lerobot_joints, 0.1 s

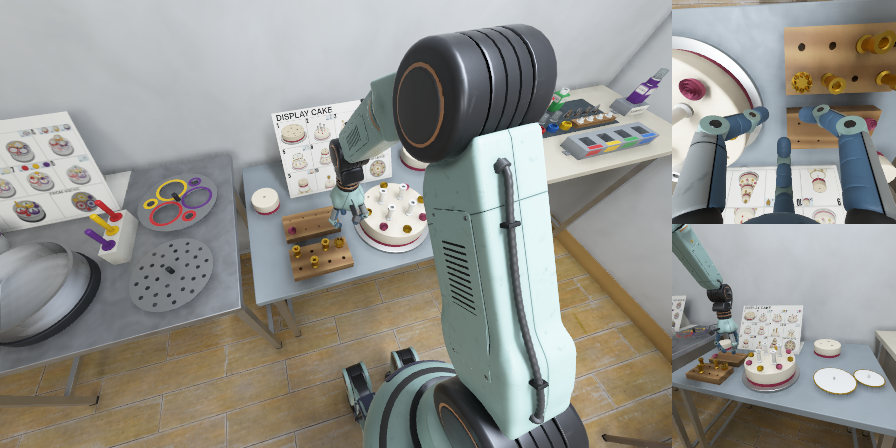R joints -5 29 103 -1 39 -52, 471 40 121, -1 0 -100, 53 85 -1, 41, tips 0 -28 147, 24 14 146, -25 14 147. Torso joints 249. Base. Camera 43 191 746, 55 -15 -82, -27 -96 0
{"j1.pos": -4.7, "j2.pos": 29.5, "j3.pos": 103.4, "j4.pos": -1.4, "j5.pos": 38.5, "j6.pos": -52.4, "grip.pos": 29, "thumb_x.pos": 0.0, "thumb_y.pos": -28.4, "thumb_z.pos": 146.8, "index_x.pos": 24.4, "index_y.pos": 13.9, "index_z.pos": 146.3, "middle_x.pos": -24.5, "middle_y.pos": 14.1, "middle_z.pos": 146.7, "t1.pos": 248.9, "forward.pos": 0.0, "left.pos": 0.0, "turn_left.pos": 0.0}

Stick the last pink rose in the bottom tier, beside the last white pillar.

{"j1.pos": -9.6, "j2.pos": 32.4, "j3.pos": 98.8, "j4.pos": -2.3, "j5.pos": 40.1, "j6.pos": -47.3, "grip.pos": 29, "thumb_x.pos": 0.0, "thumb_y.pos": -28.4, "thumb_z.pos": 146.9, "index_x.pos": 24.5, "index_y.pos": 14.0, "index_z.pos": 146.2, "middle_x.pos": -24.5, "middle_y.pos": 14.0, "middle_z.pos": 146.8, "t1.pos": 248.9, "forward.pos": 0.0, "left.pos": 0.0, "turn_left.pos": 0.0}
